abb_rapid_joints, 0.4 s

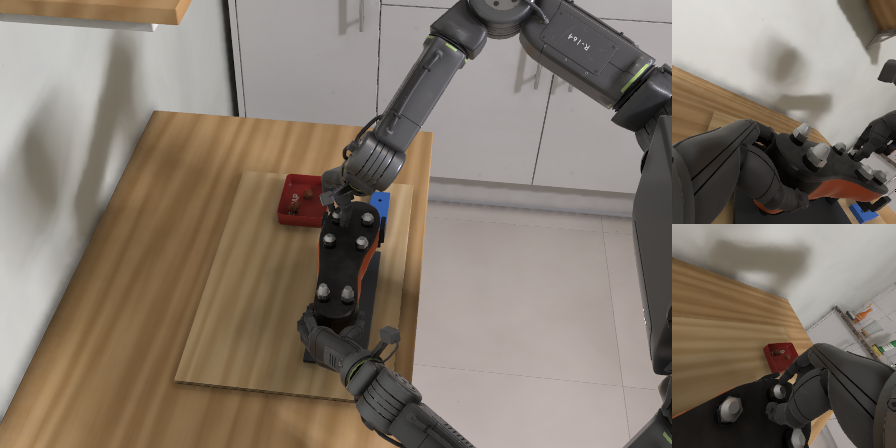R joints 117 28 -141 101 74 -70 128, 556 -235 149, -1 0 -100, 58 -81 0, 16, tips 13 19 104, 13 59 105, 6 36 62, -8 34 55, -18 33 50. L joints 18 15 -34 93 62 -28 41, 532 -56 107, -1 -97 -26, -100 1 0, 59, tips 13 -5 105, 17 -77 106, 3 -77 106, -11 -75 102, -23 -73 92. Torso joints 714. Base. Camera 408 817 1118, 10 -72 -68, -99 -14 0
T_ROB_R: MoveAbsJ [116.9,28.2,-141.0,101.1,74.2,-69.7,127.7], vmax, fine, tool0;
T_ROB_R: g_MoveTo 15.6;
T_ROB_R: Set_thumb [12.5,19.3,104.1];
T_ROB_R: Set_index [13.0,58.7,105.0];
T_ROB_R: Set_middle [5.6,36.2,62.2];
T_ROB_R: Set_ring [-8.2,34.0,55.5];
T_ROB_R: Set_little [-17.9,32.8,49.9];
T_ROB_L: MoveAbsJ [18.3,14.7,-34.1,93.5,61.6,-28.4,41.3], vmax, fine, tool0;
T_ROB_L: g_MoveTo 59.3;
T_ROB_L: Set_thumb [12.6,-5.0,104.7];
T_ROB_L: Set_index [17.3,-77.3,105.6];
T_ROB_L: Set_middle [3.4,-76.5,105.6];
T_ROB_L: Set_ring [-10.7,-74.7,102.0];
T_ROB_L: Set_little [-23.2,-72.7,92.4];
Set_torso [714.3];
Set_base [0.0,0.0,0.0];

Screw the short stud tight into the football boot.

T_ROB_R: MoveAbsJ [108.7,52.2,-126.7,109.3,54.2,-49.7,76.5], vmax, fine, tool0;
T_ROB_R: g_MoveTo 15.5;
T_ROB_R: Set_thumb [11.9,18.7,104.1];
T_ROB_R: Set_index [12.8,59.2,105.2];
T_ROB_R: Set_middle [5.6,36.3,62.4];
T_ROB_R: Set_ring [-8.2,34.0,55.6];
T_ROB_R: Set_little [-17.9,32.9,49.6];
T_ROB_L: MoveAbsJ [18.4,14.8,-34.2,93.4,61.8,-28.3,41.3], vmax, fine, tool0;
T_ROB_L: g_MoveTo 44.3;
T_ROB_L: Set_thumb [13.3,-35.0,99.7];
T_ROB_L: Set_index [17.0,-62.2,105.7];
T_ROB_L: Set_middle [3.4,-66.5,105.1];
T_ROB_L: Set_ring [-11.1,-69.9,101.9];
T_ROB_L: Set_little [-23.6,-73.7,91.6];
Set_base [0.1,0.0,0.0];
